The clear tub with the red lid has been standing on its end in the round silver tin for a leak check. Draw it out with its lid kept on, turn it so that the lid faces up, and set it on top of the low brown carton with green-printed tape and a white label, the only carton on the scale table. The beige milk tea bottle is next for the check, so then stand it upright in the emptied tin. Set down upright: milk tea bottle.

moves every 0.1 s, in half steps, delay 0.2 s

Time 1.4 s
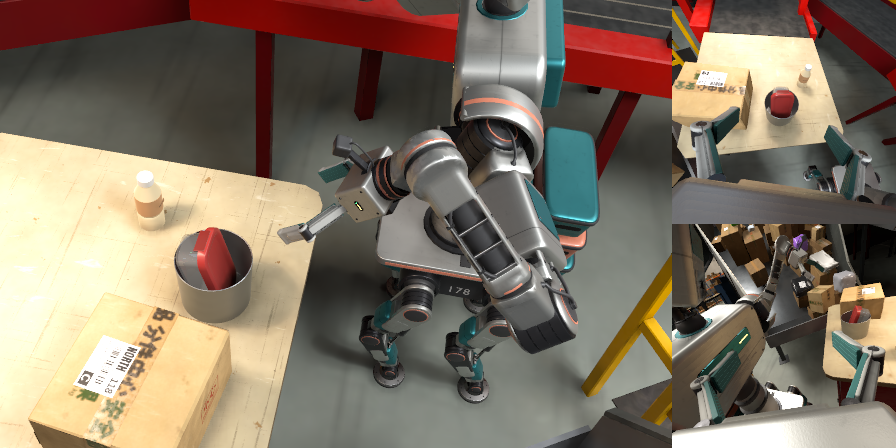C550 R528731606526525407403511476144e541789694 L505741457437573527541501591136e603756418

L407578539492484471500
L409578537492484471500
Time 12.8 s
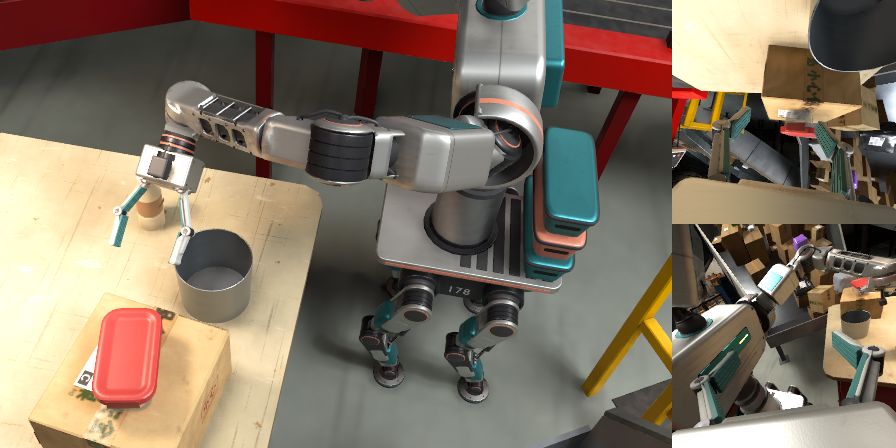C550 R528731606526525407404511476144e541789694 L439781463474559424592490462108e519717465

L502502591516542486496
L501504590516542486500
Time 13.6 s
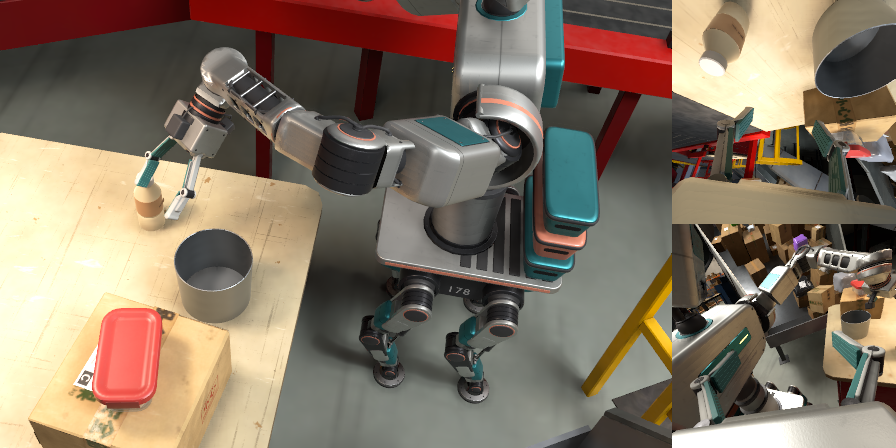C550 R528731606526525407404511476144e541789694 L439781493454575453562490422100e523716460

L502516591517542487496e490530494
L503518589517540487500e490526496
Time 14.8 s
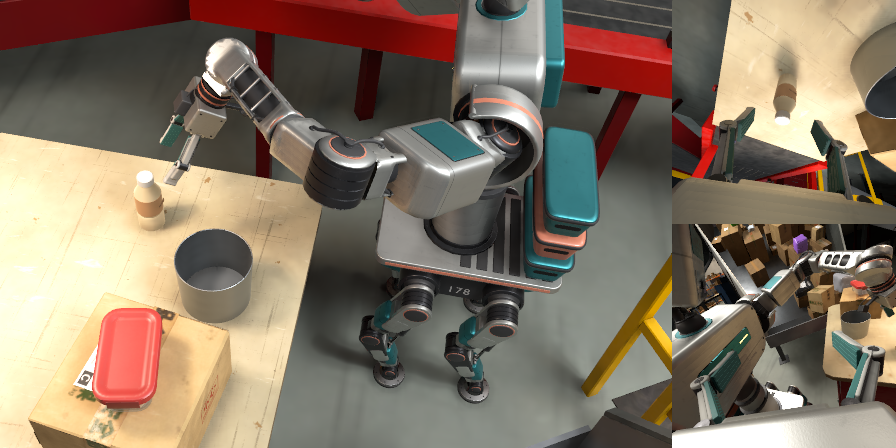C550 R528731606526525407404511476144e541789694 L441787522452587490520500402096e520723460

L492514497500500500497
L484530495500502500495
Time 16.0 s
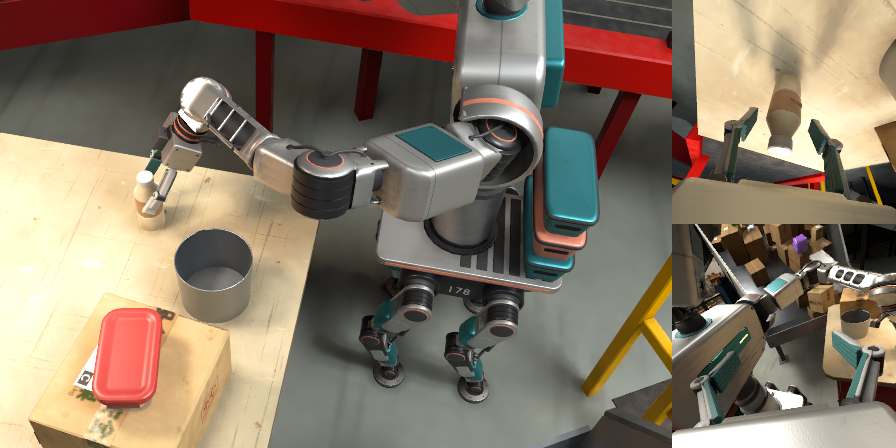C550 R527731606526525407403511476144e541789694 L428809519452587490520500402087e514734463

hold
hold
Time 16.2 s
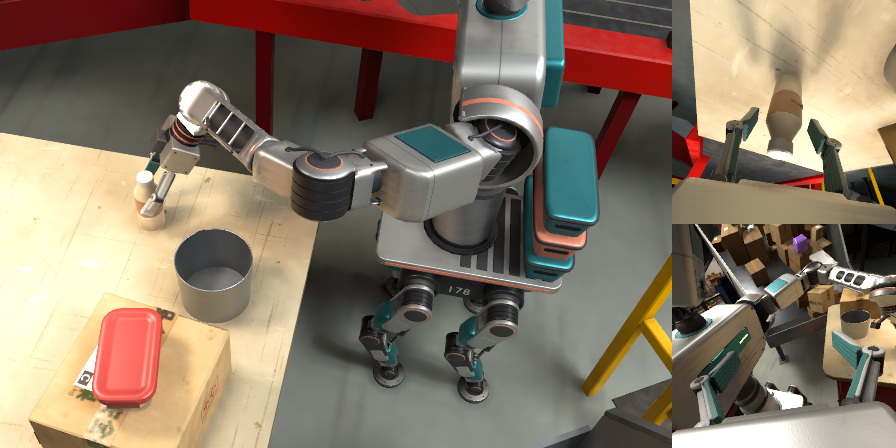C550 R528731606526525407403511476144e541789694 L428810519452587491519500402084e514735463

hold
hold
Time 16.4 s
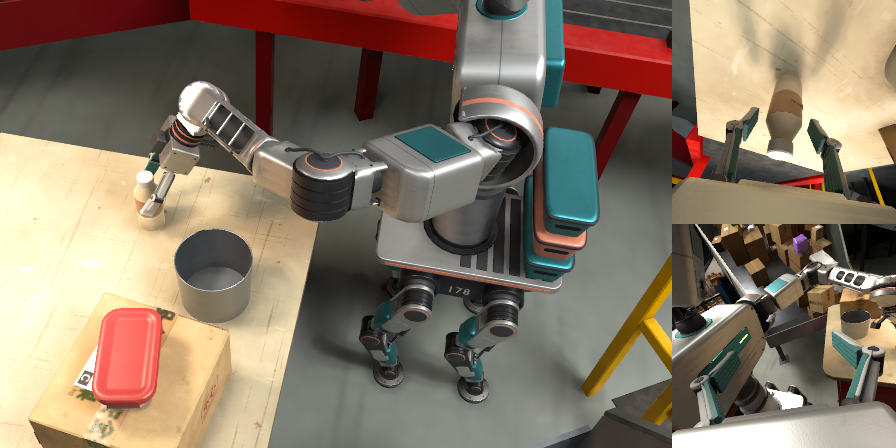C550 R528731606526525407403511476144e541789694 L427810519452587491519500402084e514735463

L502500501500500500460
L502500501500500500460
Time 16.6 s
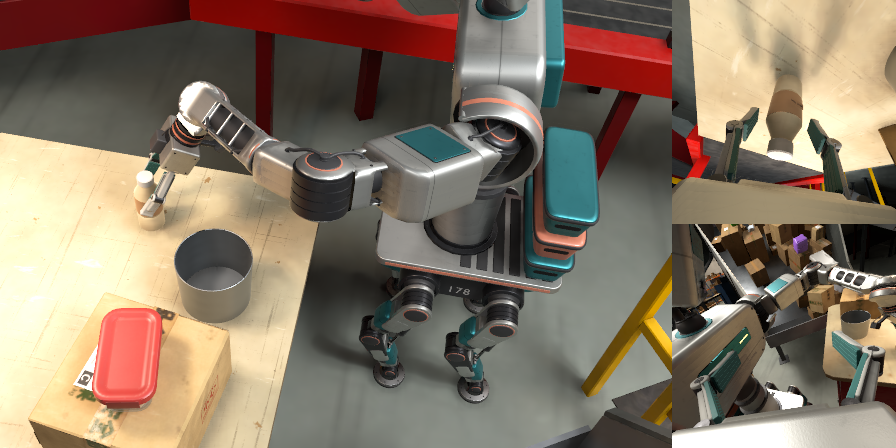C550 R528731606526525407403511476144e541789694 L428810519452587491519501402084e514736463

L500500500500500500460
L500500500500500500460
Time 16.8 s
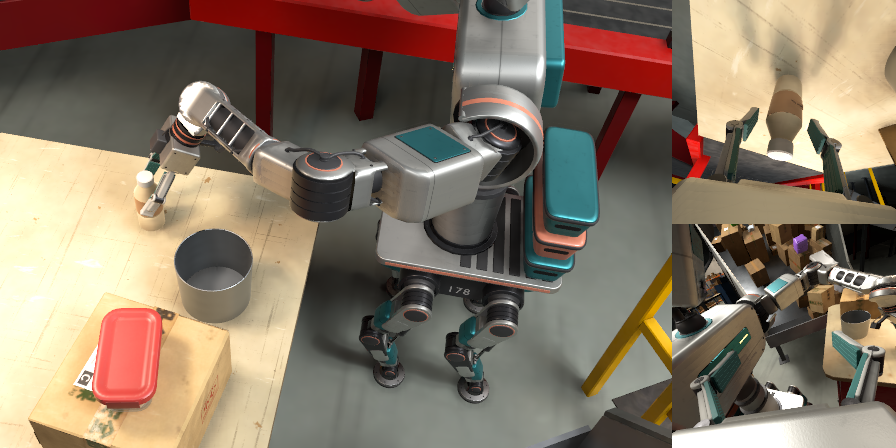C550 R528731606526525407404511476144e541789694 L428810520452587491519501402084e514736463

L500500500500500500460
L500500500500500500490
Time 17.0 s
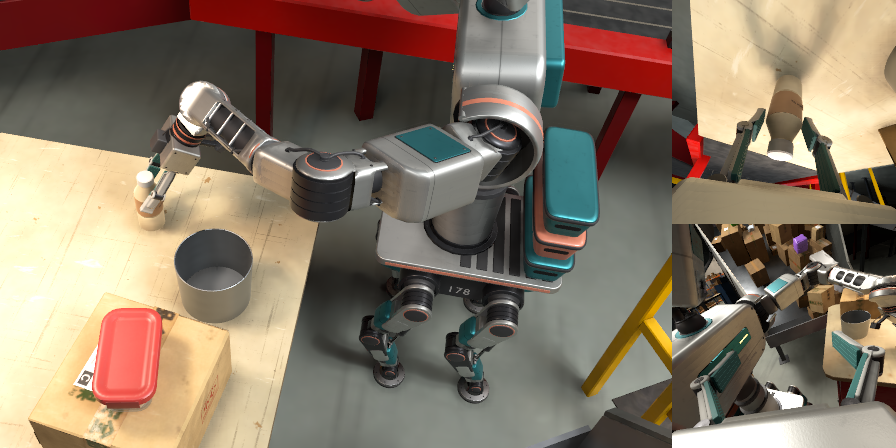C550 R528731606526525407404511476144e541789694 L428810519452587491519501402055e514735463

L500494500500500500490
L500484500500500500490
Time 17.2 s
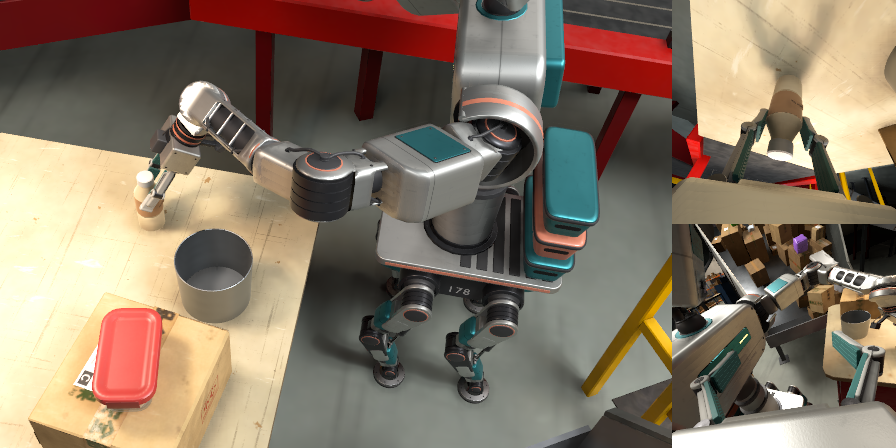C550 R528731606526525407404511476144e541789694 L428810519452587491519501402055e514735463

L502462497
L508436491
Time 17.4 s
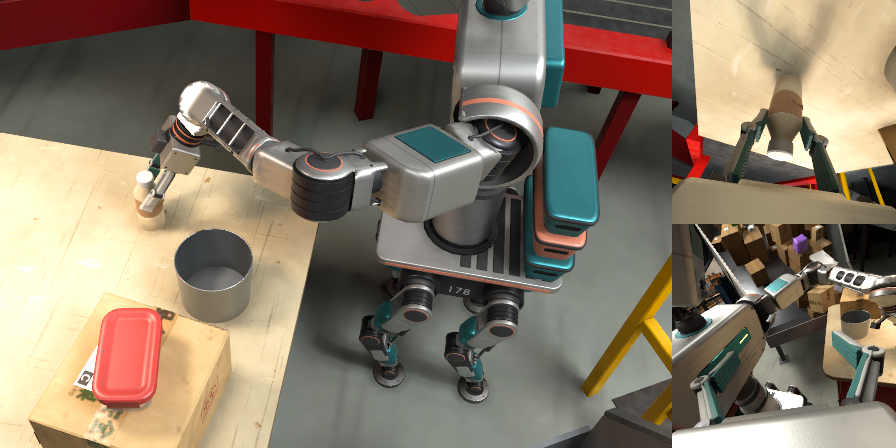C550 R527731606526525407404511476144e541789694 L428810519452587491519500402055e514735463

L521416478499498502500
L537408459
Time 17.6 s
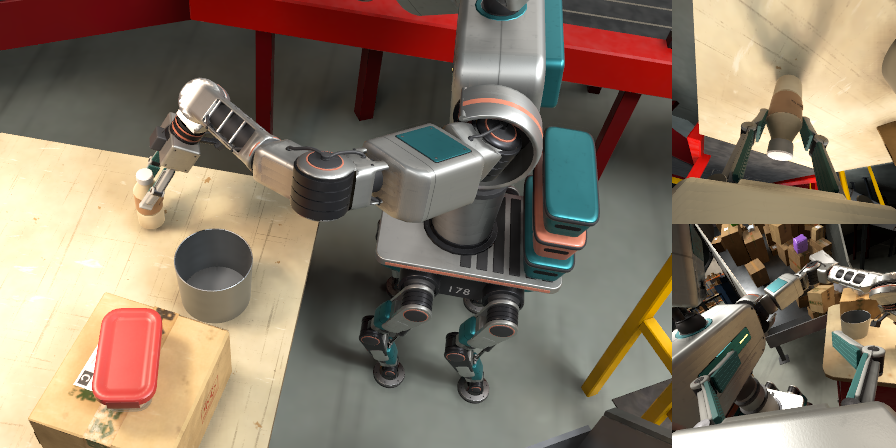C550 R527731606526525407404511476144e541789694 L428806519452587491519500402055e514734463

L549406443500496500500
L558408433
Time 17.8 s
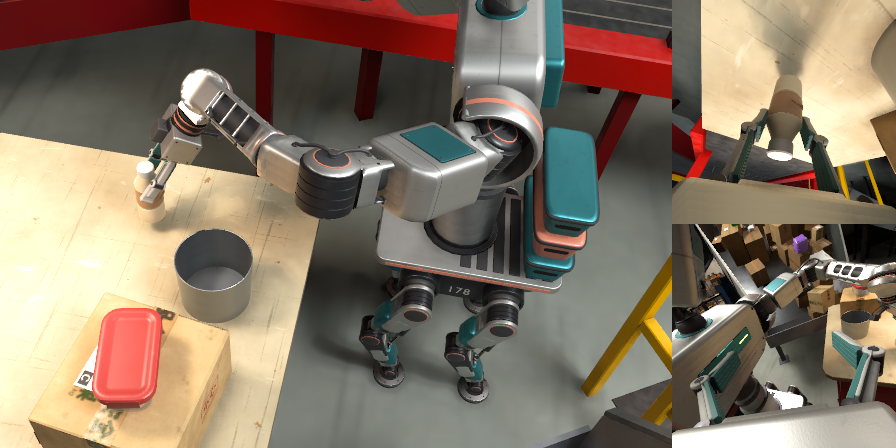C550 R527731606526525407404511476144e541789694 L430799517451587491519500402055e516731461

L563410429499496497500
L565412425498496499500
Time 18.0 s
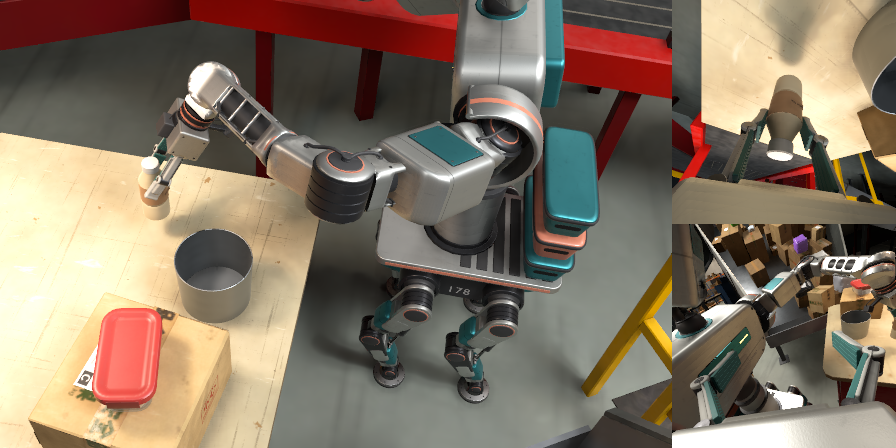C550 R527731606526525407404511476144e541789694 L434791512451587490520501402055e520728456

L567420422498494499500
L570432418
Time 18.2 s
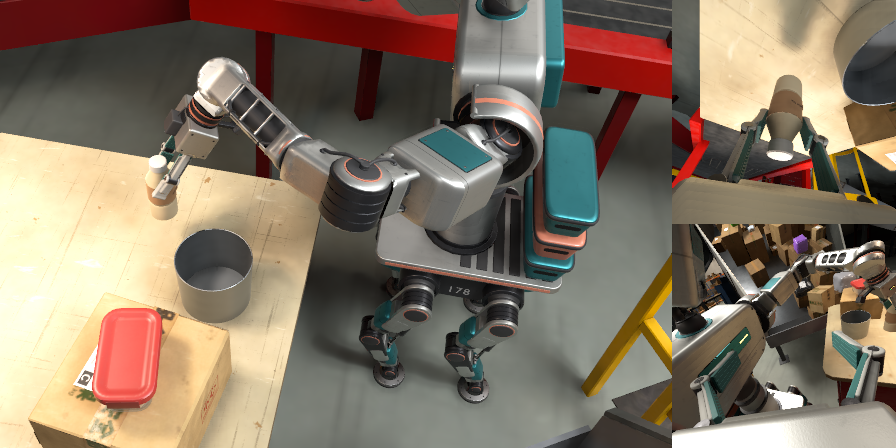C550 R527731606526525407404511476144e541789694 L440783506452587490521500402055e526725451

L573452416500496500500
L575472413500496500500
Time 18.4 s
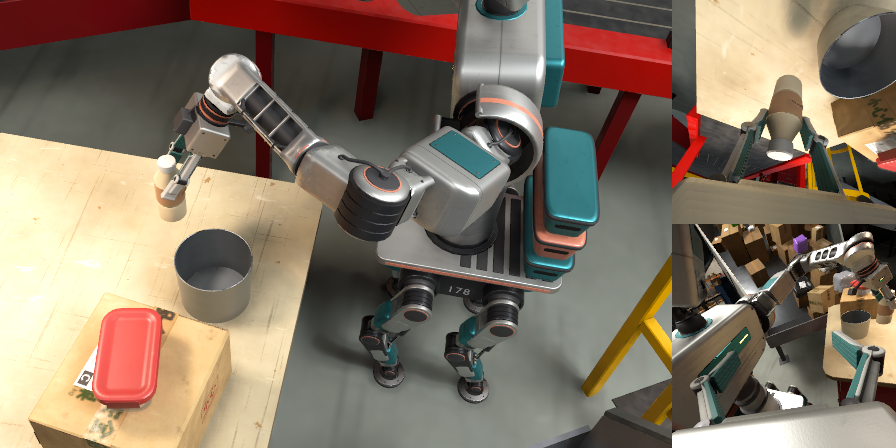C550 R527731606526525407404511476144e541789694 L445776499451587489522500403055e532723445

L577490414500494500500
L576502415
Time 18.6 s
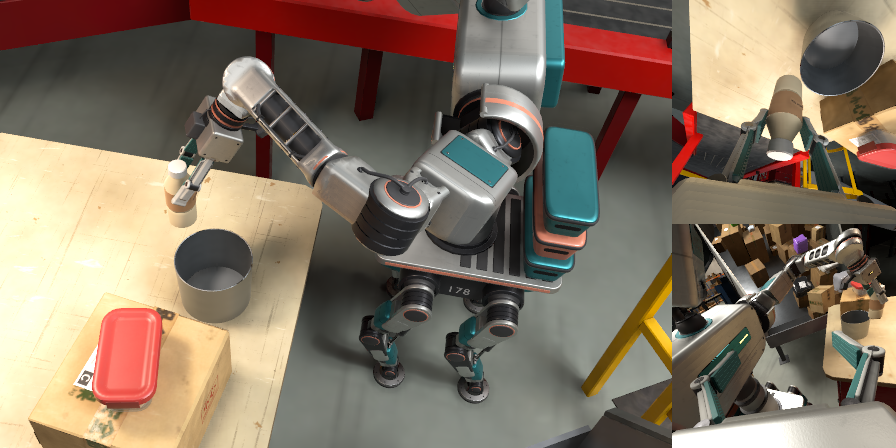C550 R527731606526525407404511476144e541789694 L452772492451587489523501403055e539723439

L564508427499496497500
L548510445
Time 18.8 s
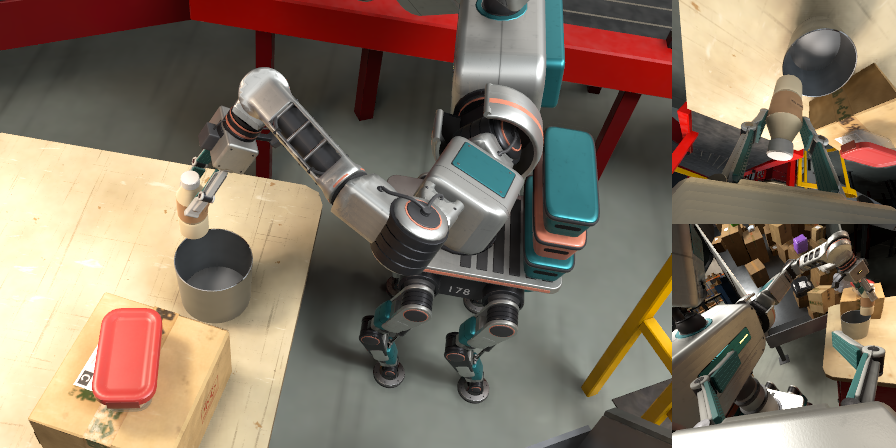C550 R527731606526525407404511476144e541789694 L458771484451586488525501403055e546727433

L528508466
L514506485498498499500
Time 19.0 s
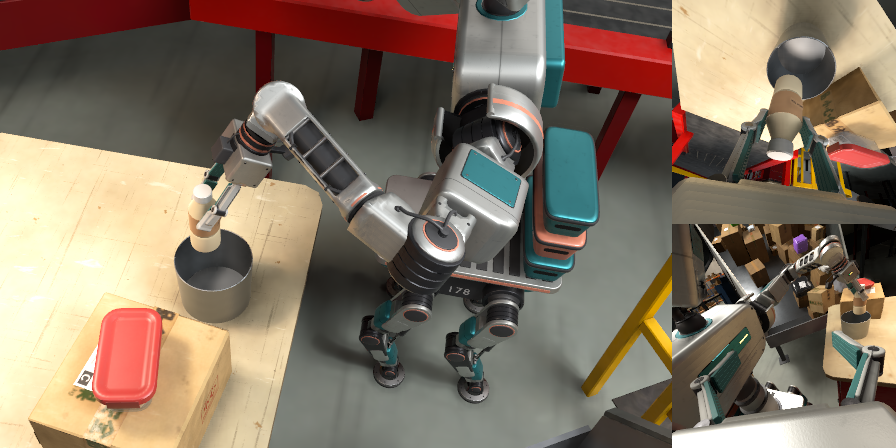C550 R528731606526525407404511476144e541789694 L464772478452587488525501403055e553732428

hold
hold
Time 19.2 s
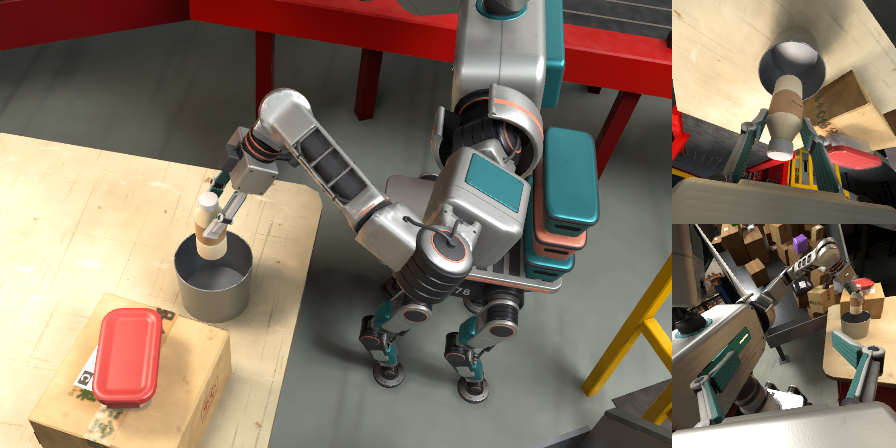C550 R527731606526525407404511476144e541789694 L466773475452587488526501403055e556734426

hold
L500514500
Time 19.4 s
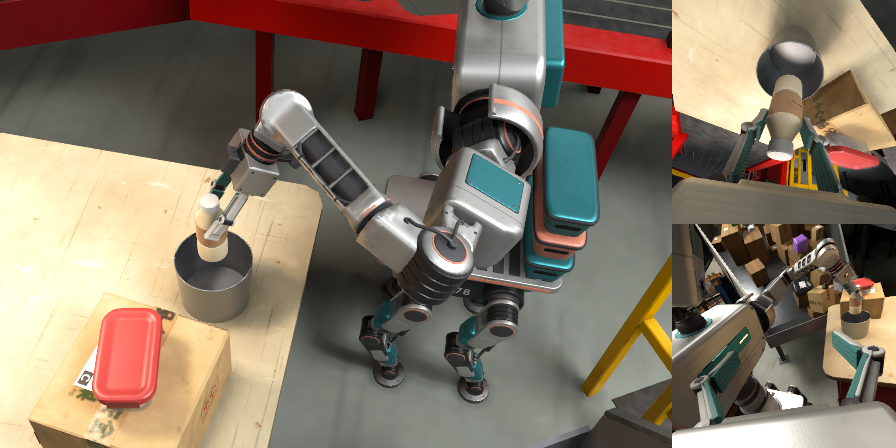C550 R527731606526525407404511476144e541789694 L467773475452587487526500404055e557735426

L502532501
L502562501
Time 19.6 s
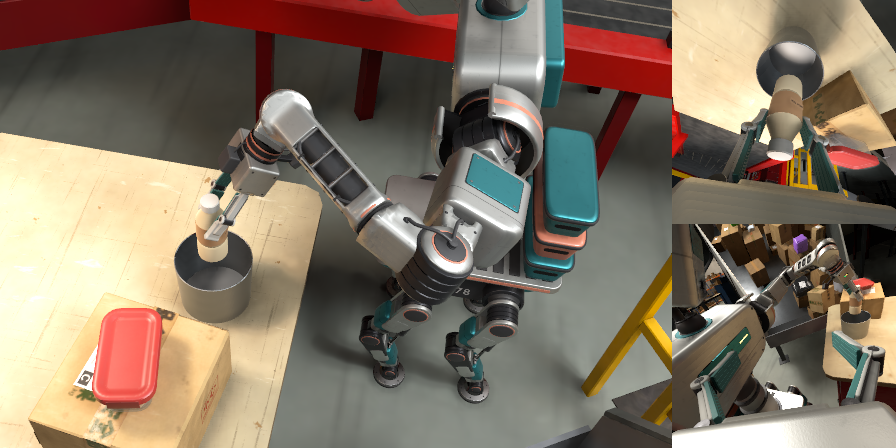C550 R527731606526525407404511476144e541789694 L467773475452587487526500404055e557735426

L501582503
L502598501
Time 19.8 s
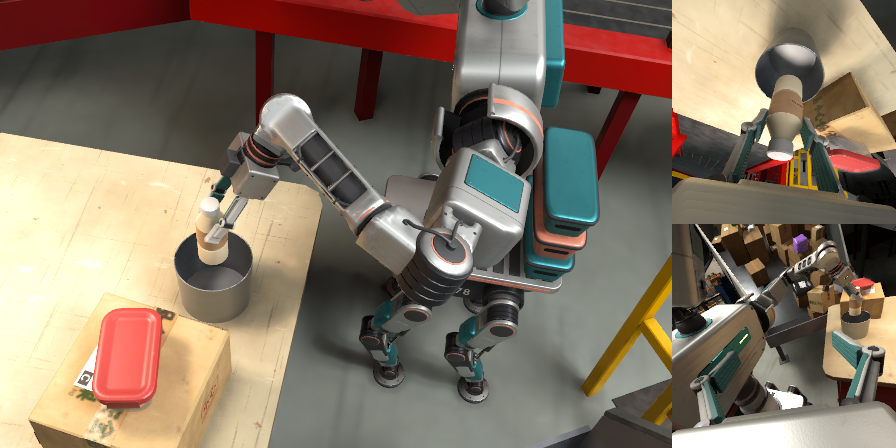C550 R527731606526525407403511476144e541789694 L467777475452587487526500404055e557736426

L502604501
L502602501
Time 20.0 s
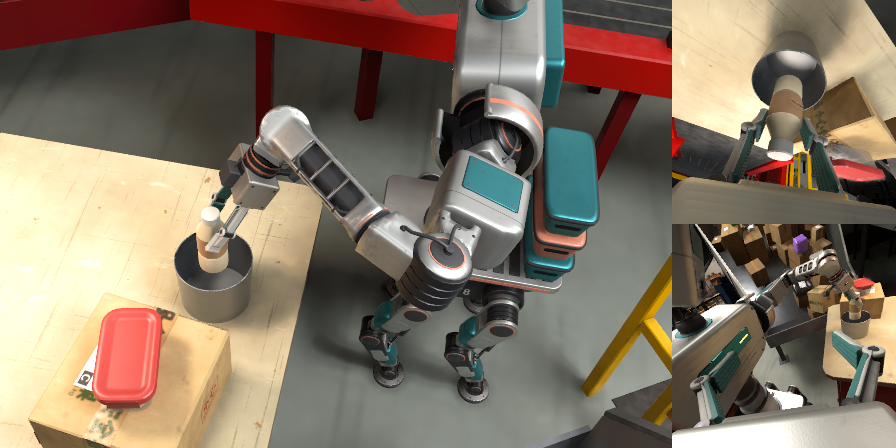C550 R528731606526525407403511476144e541789694 L467782475452587487526500404055e557738425

L502598501
L502578501
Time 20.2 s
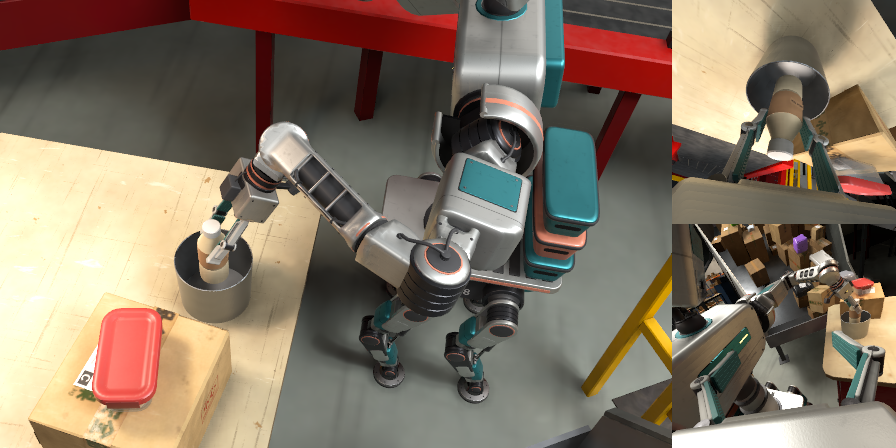C550 R527731606526525407403511476144e541789694 L467794475452587487526500404055e558741424

L500556500
L500532500
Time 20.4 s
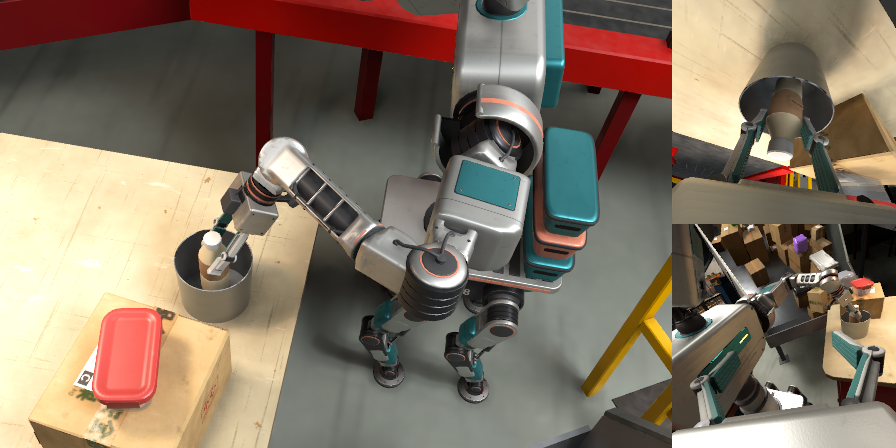C550 R527731606526525407403511476144e541789694 L467803475452587487527500404055e558743424

L500516500
L502506501
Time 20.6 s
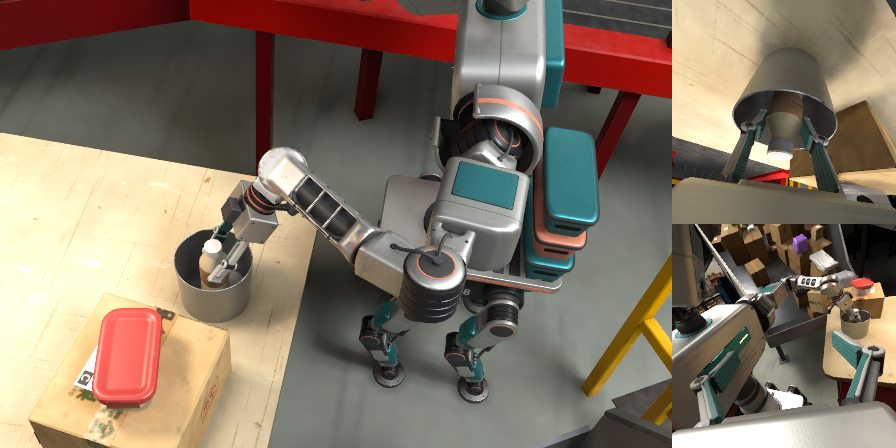C550 R527731606526525407403511476144e541789694 L467807475452587487526500404055e557745424

hold
hold
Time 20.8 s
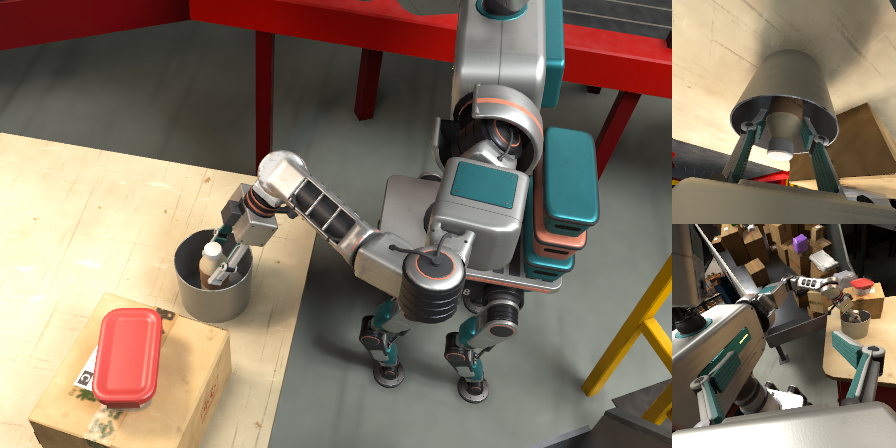C550 R527731606526525407403511476144e541789694 L467809475452587487526500404055e557745424

hold
L500502500500500500519
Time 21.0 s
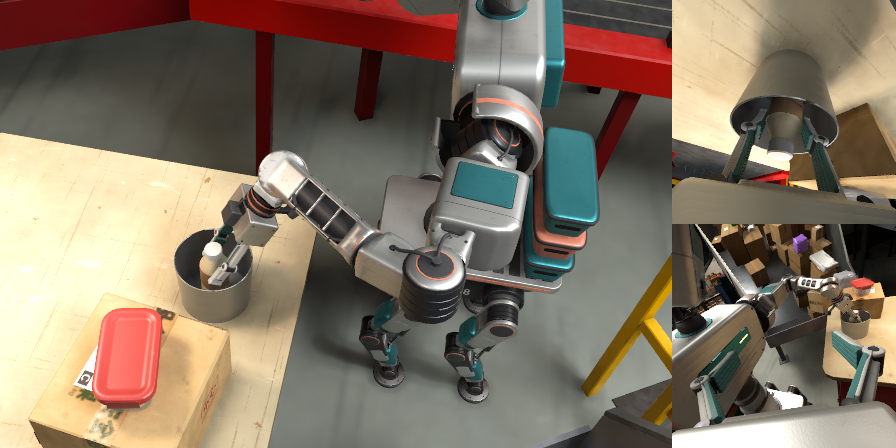C550 R528731606526525407403511476144e541789694 L467809475452587487526500404055e557745424

hold
hold
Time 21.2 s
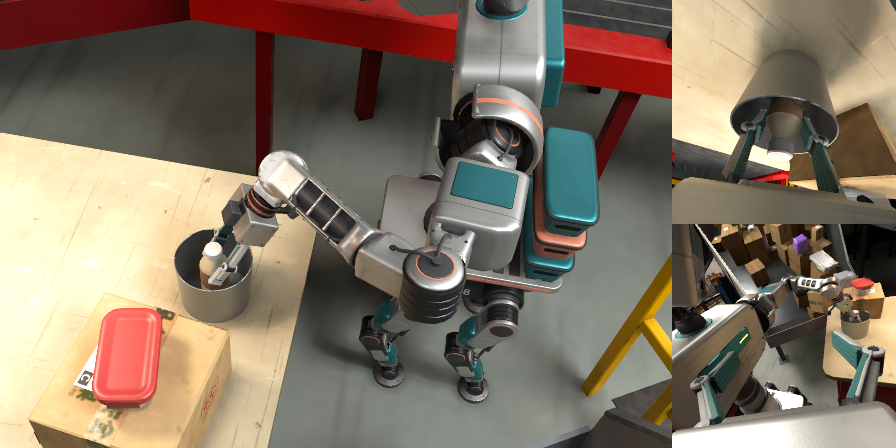C550 R527731606526525407404511476144e541789694 L467809475452587487526500404055e557745424

hold
L501498498
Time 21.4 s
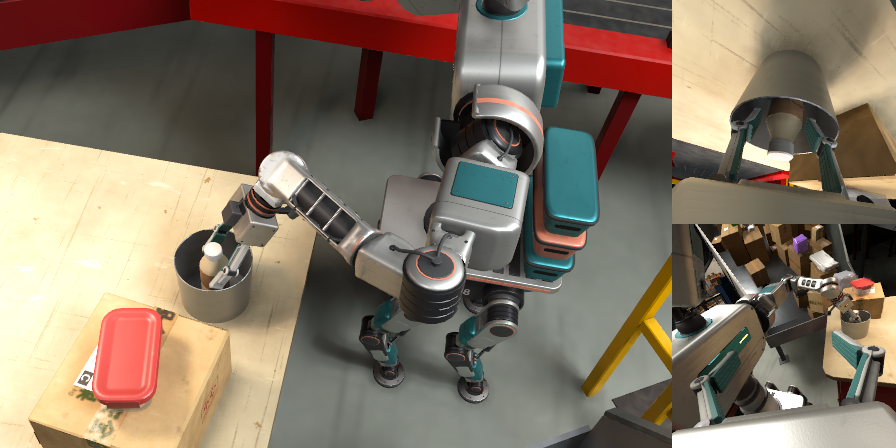C550 R528731606526525407404511476144e541789694 L467809475452587487526500404074e557745424

L506484501
L514468504
